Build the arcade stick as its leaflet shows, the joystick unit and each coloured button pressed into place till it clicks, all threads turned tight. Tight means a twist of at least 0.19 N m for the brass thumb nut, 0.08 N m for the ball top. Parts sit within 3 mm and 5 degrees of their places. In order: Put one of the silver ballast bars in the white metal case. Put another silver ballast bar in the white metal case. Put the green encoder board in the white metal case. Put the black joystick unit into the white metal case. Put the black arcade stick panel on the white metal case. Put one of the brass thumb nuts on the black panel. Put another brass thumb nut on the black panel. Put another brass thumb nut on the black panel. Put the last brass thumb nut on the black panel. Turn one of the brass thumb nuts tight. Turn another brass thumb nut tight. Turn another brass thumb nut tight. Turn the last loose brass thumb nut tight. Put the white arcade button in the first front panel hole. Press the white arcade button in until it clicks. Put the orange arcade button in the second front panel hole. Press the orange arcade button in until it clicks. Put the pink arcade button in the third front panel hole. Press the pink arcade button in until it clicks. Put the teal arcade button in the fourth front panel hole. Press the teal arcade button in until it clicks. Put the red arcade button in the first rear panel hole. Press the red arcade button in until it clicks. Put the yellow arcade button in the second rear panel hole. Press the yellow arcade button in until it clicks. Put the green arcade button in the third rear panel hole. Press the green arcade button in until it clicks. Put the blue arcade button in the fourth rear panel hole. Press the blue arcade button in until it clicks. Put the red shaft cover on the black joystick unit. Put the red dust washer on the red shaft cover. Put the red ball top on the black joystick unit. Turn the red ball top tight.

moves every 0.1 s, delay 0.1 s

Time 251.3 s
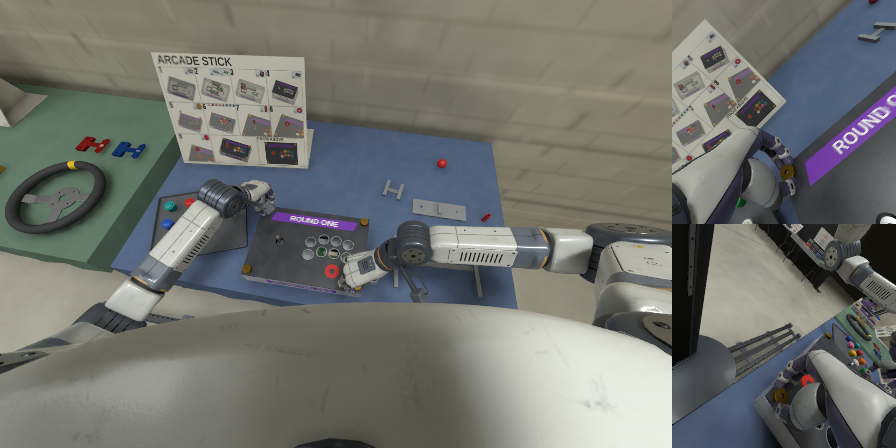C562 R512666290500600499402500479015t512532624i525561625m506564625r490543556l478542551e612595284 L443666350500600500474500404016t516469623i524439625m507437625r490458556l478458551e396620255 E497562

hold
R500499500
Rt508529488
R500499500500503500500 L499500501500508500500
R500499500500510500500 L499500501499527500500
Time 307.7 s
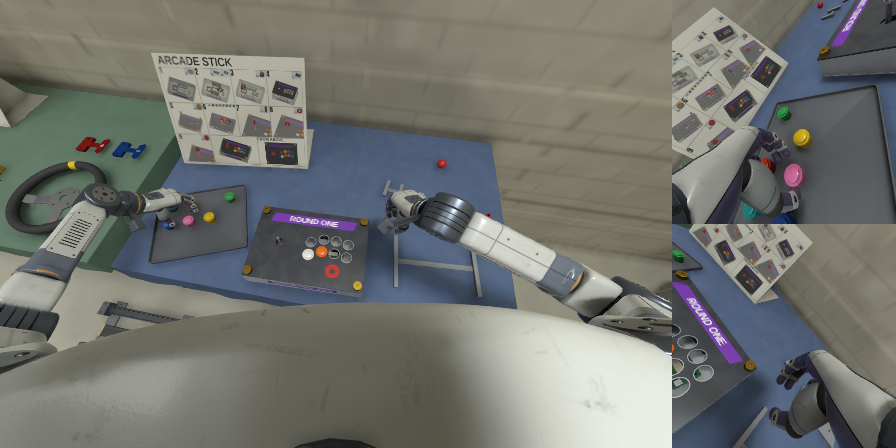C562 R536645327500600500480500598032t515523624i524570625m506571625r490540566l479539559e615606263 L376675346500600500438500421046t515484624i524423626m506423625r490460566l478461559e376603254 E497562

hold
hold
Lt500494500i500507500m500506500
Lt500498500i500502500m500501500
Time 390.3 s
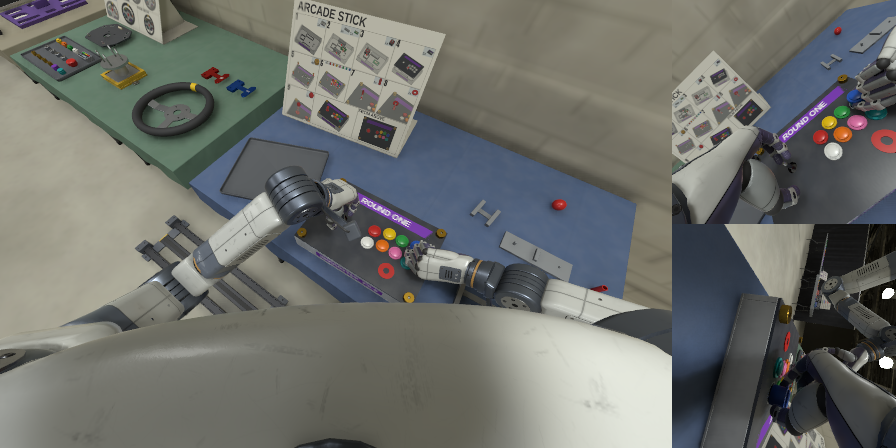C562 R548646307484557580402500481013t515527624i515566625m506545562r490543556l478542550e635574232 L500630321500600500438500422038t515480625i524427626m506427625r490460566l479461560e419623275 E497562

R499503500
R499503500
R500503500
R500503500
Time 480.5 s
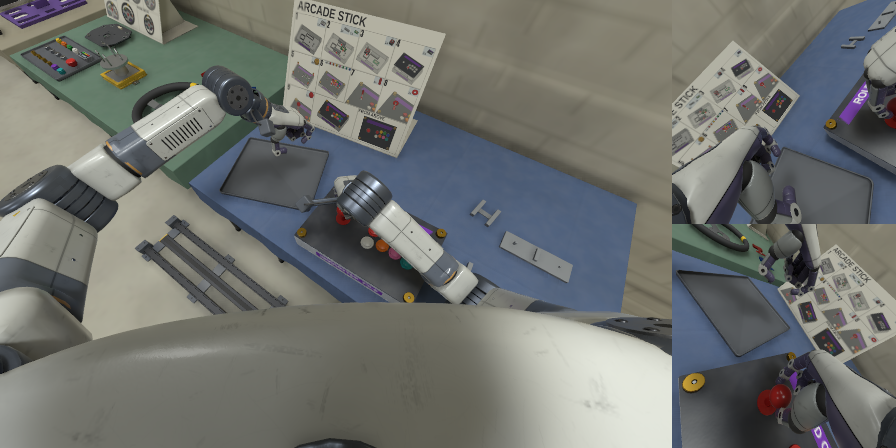C562 R502637332500600499488501599015t509526624i521568625m506545569r490541563l479541556e568629271 L469624371499600500420499440028t516483607i516423608m507457574r490460566l479461559e394582298 E497562

Rt510510497
Rt505500500i496501501
Rt503498500i498503500
Rt502496500i499505500
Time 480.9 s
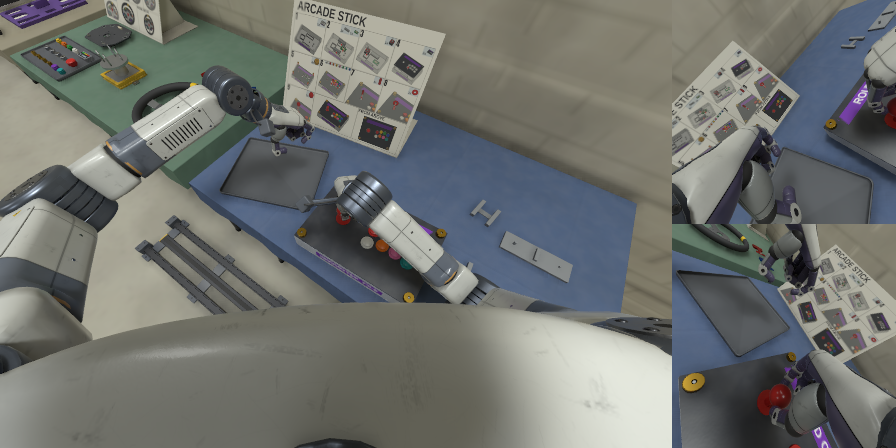C562 R502637332499600499488501599018t516524624i514571626m506545569r490541562l479541556e568629271 L469624371499600500420499440028t516483607i516423608m507457574r490460566l479461559e394582298 E497562

Rt499496500i501503500
Rt491499500i508501500
Rt483504500i515496500
Rt481508500i518492500
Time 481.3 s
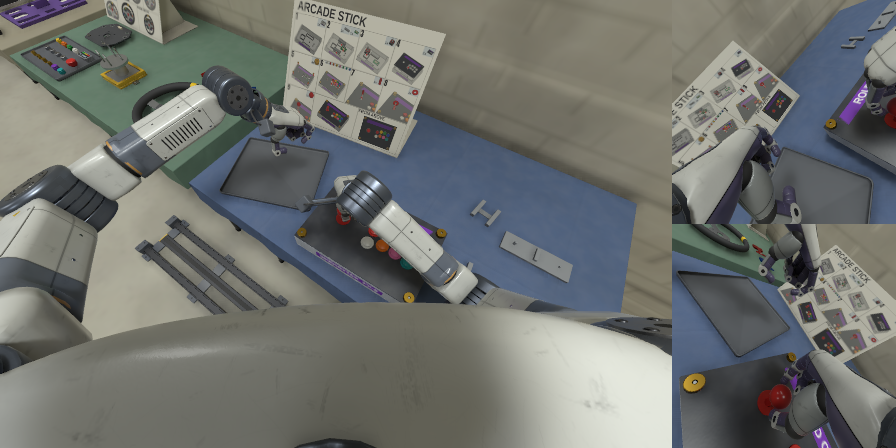C562 R502637332500600499488501599023t511522624i519574626m506545569r490541562l479541556e568629272 L469624371499600500420499440028t516483607i516423608m507457574r490460566l479461559e394582298 E497562

Rt487509499i512491499
Rt497510500i503491499
Rt506511499i496490498
Rt509511499i494490498
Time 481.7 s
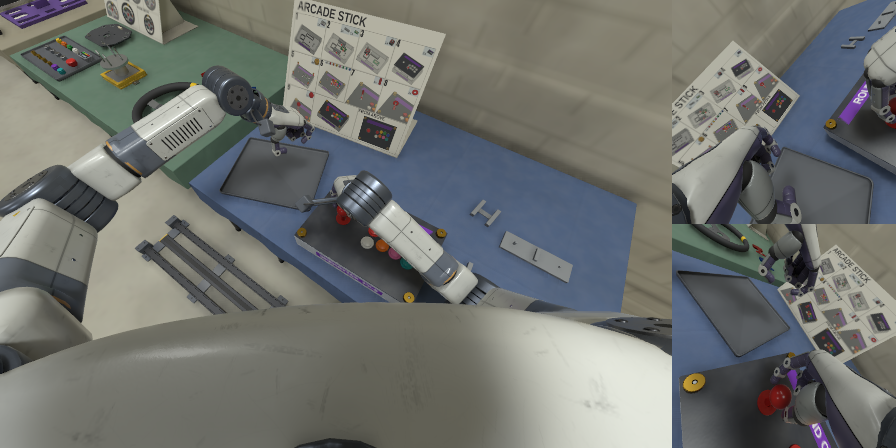C562 R502637332500600499488501599007t496532624i533563625m506545569r490541563l479541556e568629272 L469624371499600500420499440028t516483607i516423608m507457574r490460566l479461559e394582298 E497562

Rt509507500i495493499
Rt510505500i495494498
Rt511505500i494495498
Rt512505499i493495498
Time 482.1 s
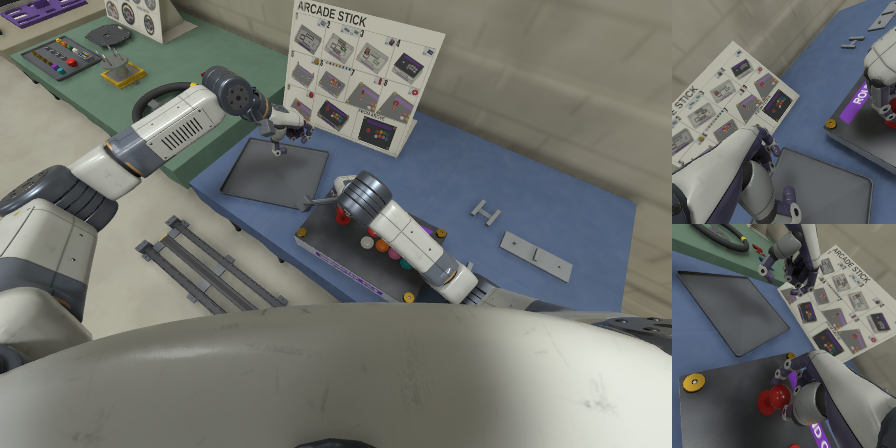C562 R502637332500600499488501599008t499531624i530563626m506545569r490541563l479541556e568629272 L469624371499600500420499440028t516483607i516423608m507457574r490460566l479461559e394582298 E497562

Rt512506498i491495498
Rt513507497i491494497
Rt513508497i492493497
Rt512510497i494491498
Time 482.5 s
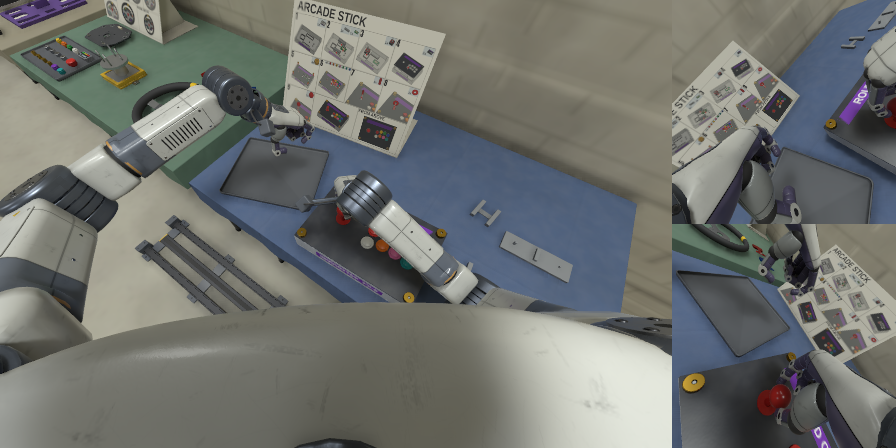C562 R502637332500600499488501599016t510526624i519569625m506545569r490541563l479541556e568629271 L469624371499600500420499440028t516483607i516423608m507457574r490460566l479461559e394582298 E497562

hold
Rt504499500i497502500
R499500500t502496500i498504500
Rt501496500i499505500
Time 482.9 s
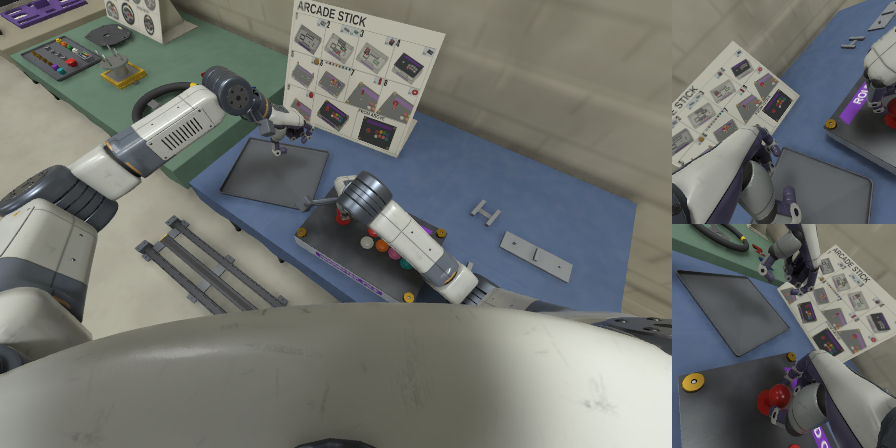C562 R502637332499600499488501599019t516524624i514572626m506545569r490541563l479541556e568629271 L469624371499600500420499440028t516483607i516423608m507457574r490460566l479461559e394582298 E497562

Rt494497500i505503500
Rt486501500i513499500
Rt481507500i518493500
Rt484509500i516491500
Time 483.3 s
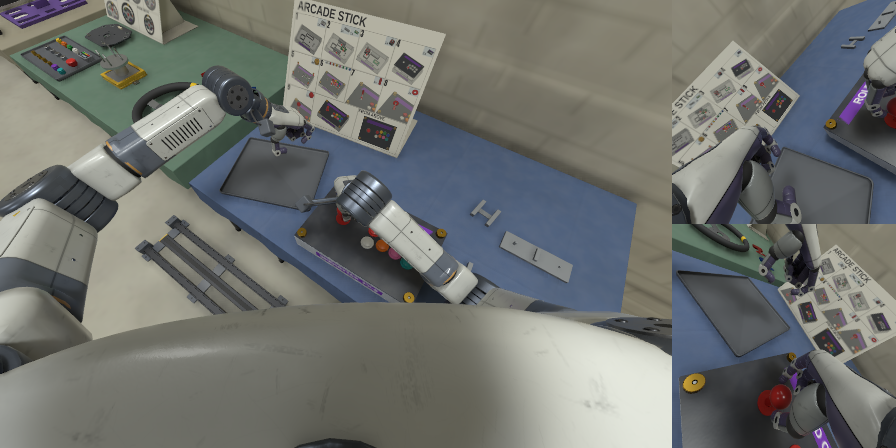C562 R502637332500600499488501599020t504523625i527572626m506545569r490541563l479541556e568629272 L469624371499600500420499440028t516483607i516423608m507457574r490460566l479461559e394582298 E497562

Rt493510499i507491499
Rt503511499i498490498
Rt508511499i493489498
Rt509507500
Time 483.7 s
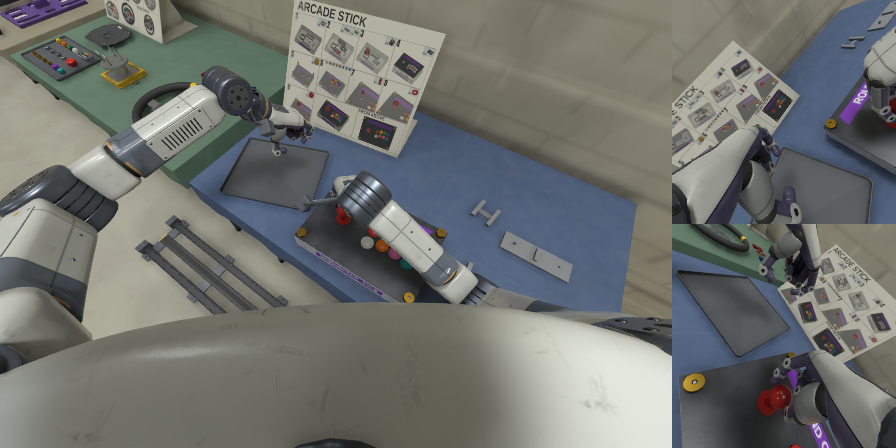C562 R502637332500600499488501599005t497533624i532562625m506545569r490541563l479541556e568629272 L469624371499600500420499440028t516483607i516423608m507457574r490460566l479461559e394582298 E497562

Rt509506500i495494499
Rt510505500i494495498
Rt511505499i493495498
Rt512506498i492495497
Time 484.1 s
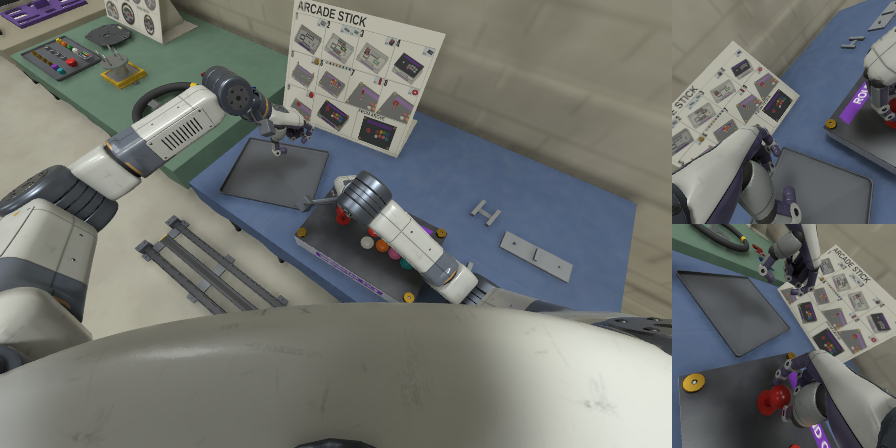C562 R502637332500600499488501599010t501530624i528564626m506545569r490541563l479541556e568629272 L469624371499600500420499440028t516483607i516423608m507457574r490460566l479461559e394582298 E497562

Rt513507498i492495498
Rt513508498i492494498
Rt512509498i492492498
Rt511511497
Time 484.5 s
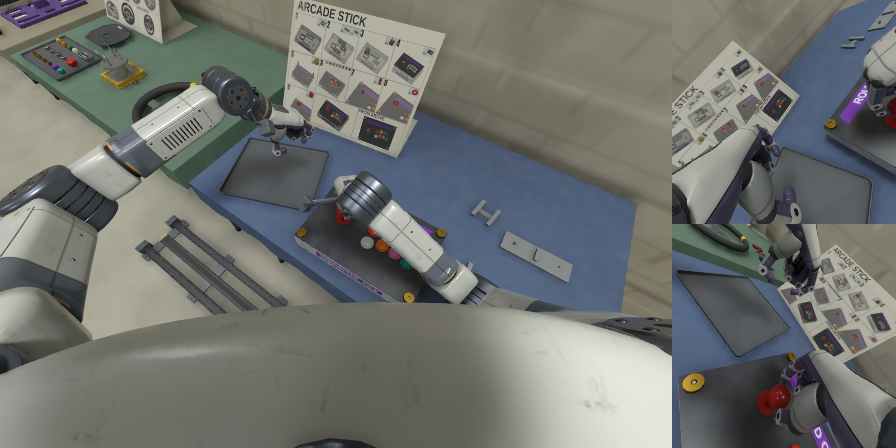C562 R502637332500600499488501599016t512525625i518569626m506545569r490541563l479541556e568629271 L469624371499600500420499440028t516483607i516423608m507457574r490460566l479461559e394582298 E497562

Rt505500499i496501500
Rt503498499i499504500
Rt502496500i500505500
Rt497497500i502504500
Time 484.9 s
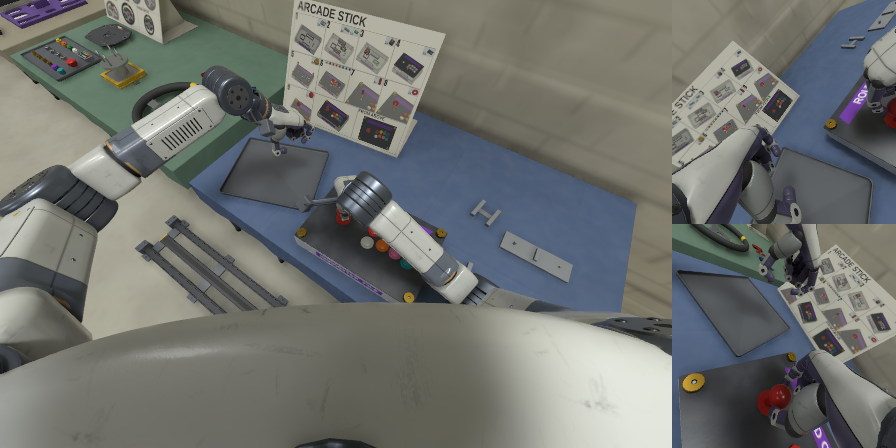C562 R502637332500600499488501599019t516524624i514572626m506545569r490541562l479541556e568629271 L469624371499600500420499440028t516483607i516423608m507457574r490460566l479461559e394582298 E497562

Rt489499500i510500500
Rt482505500i516495500
Rt481509500i517491500
Rt489510500i510491500
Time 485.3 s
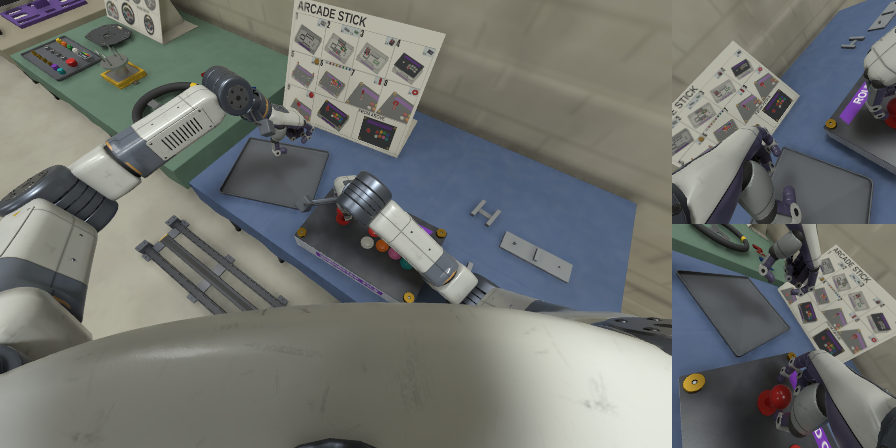C562 R502637332500600499488501599019t503524624i527571626m506545569r490541563l479541556e568629272 L469624371499600500420499440028t516483607i516423608m507457574r490460566l479461559e394582298 E497562

Rt499510500i501491499
Rt507511499i495490498
Rt509510499i494490497
Rt509506499i495494498
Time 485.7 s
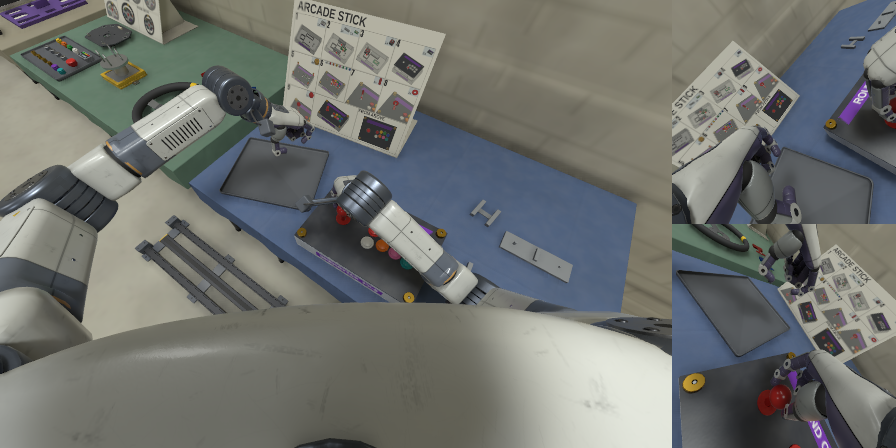C562 R502637332500600499488501599005t497533624i532562625m506545569r490541563l479541556e568629272 L469624371499600500420499440028t516483607i516423608m507457574r490460566l479461559e394582298 E497562

Rt510505500i495494498
Rt511505499i494495498
Rt512506499i493495498
Rt513506498i491495498
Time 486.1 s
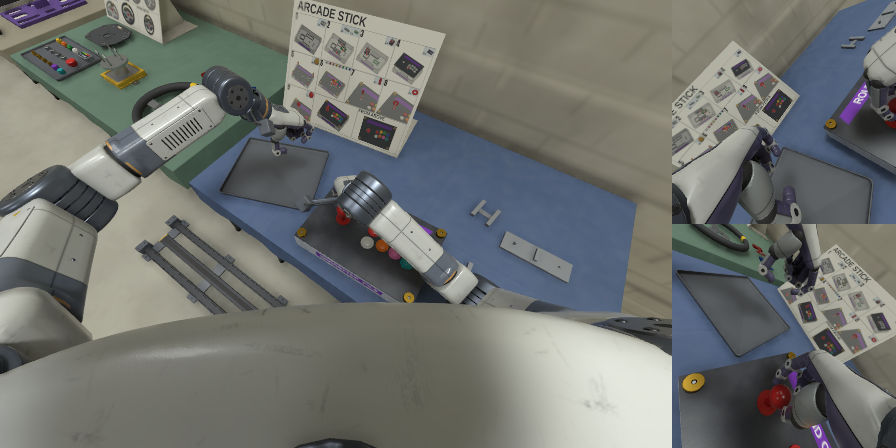C562 R502637332500600499488501599011t502529624i528565626m506545569r490541563l479541556e568629271 L469624371499600500420499440028t516483607i516423608m507457574r490460566l479461559e394582298 E497562

Rt513507498i491494498
Rt513509497i492493497
Rt511510497i494492498
Rt509511497
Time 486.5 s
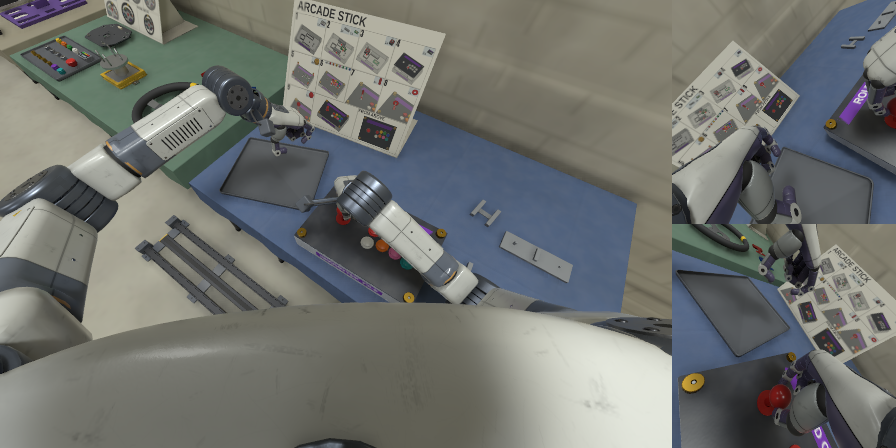C562 R502637332500600499488501599016t513525624i516569625m506545569r490541563l479541556e568629271 L469624371499600500420499440028t516483607i516423608m507457574r490460566l479461559e394582298 E497562

Rt504499499i498503500
Rt502496500i499505500
Rt500496500i500505500
Rt493498500i507502500
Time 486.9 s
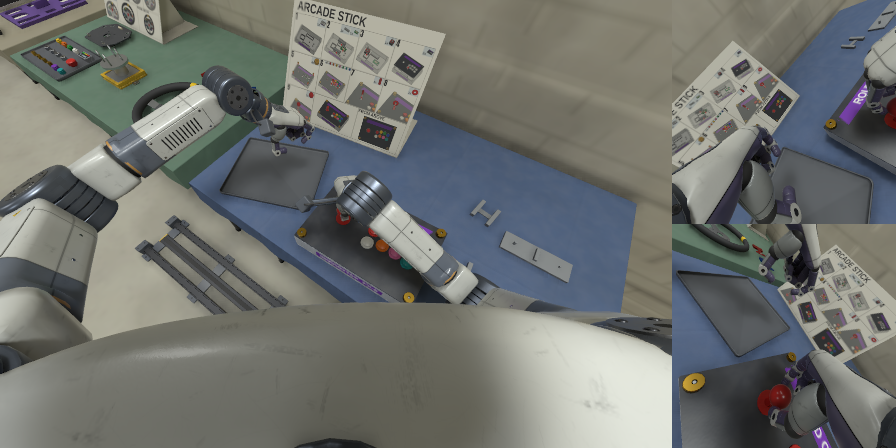C562 R502637332499600499488501599022t517522624i514574626m506545569r490541562l479541556e568629272 L469624371499600500420499440028t516483607i516423608m507457574r490460566l479461559e394582298 E497562

Rt484502500i514497500
Rt481507500i518493500
Rt485510500i513491500
Rt495510500i505491499
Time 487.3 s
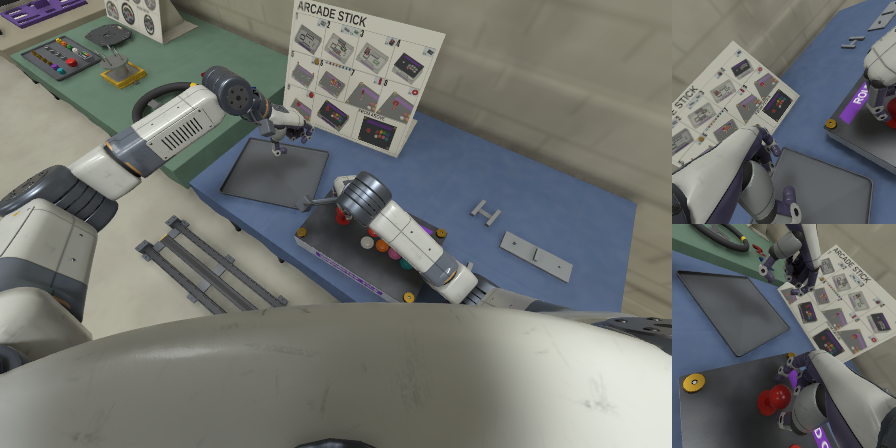C562 R502637332500600499488501599014t497527624i533568626m506545569r490541563l479541556e568629272 L469624371499600500420499440028t516483607i516423608m507457574r490460566l479461559e394582298 E497562

Rt504511499i497490498
Rt509511499i494489498
Rt510507500i495493499
Ri495494499
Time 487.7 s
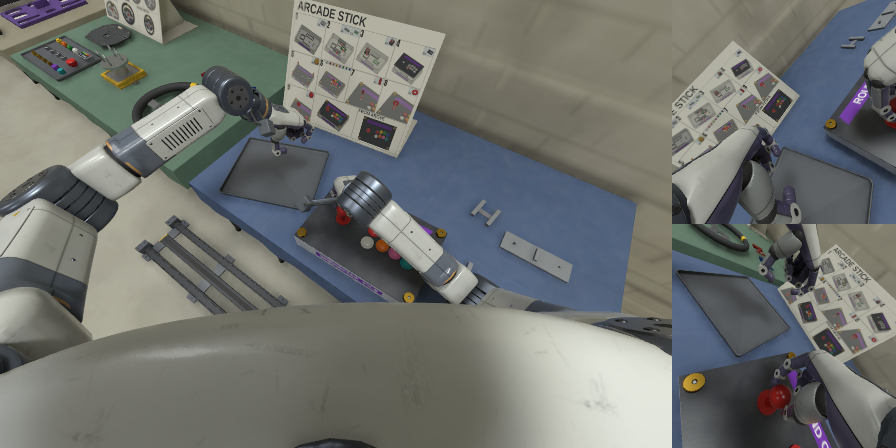C562 R502637332500600499488501599005t498533624i532562625m506545569r490541563l479541556e568629272 L469624371499600500420499440028t516483607i516423608m507457574r490460566l479461559e394582298 E497562

Rt510505500i494495498
Rt511505499i492495498
Rt513506498i492495497
Rt513507497i491495497
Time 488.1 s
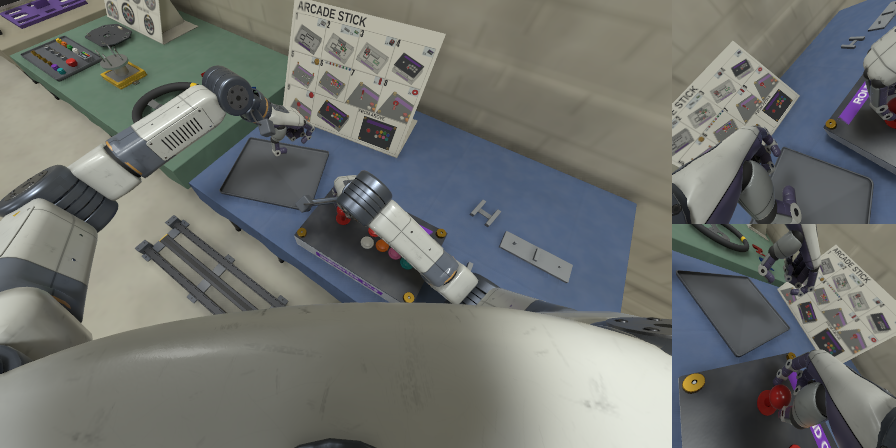C562 R502637332500600499488501599011t502529625i527565626m506545569r490541563l479541556e568629272 L469624371499600500420499440028t516483607i516423608m507457574r490460566l479461559e394582298 E497562

Rt513508497i492493497
Rt512510497i493492498
Rt510511497
Rt505500500i497501501
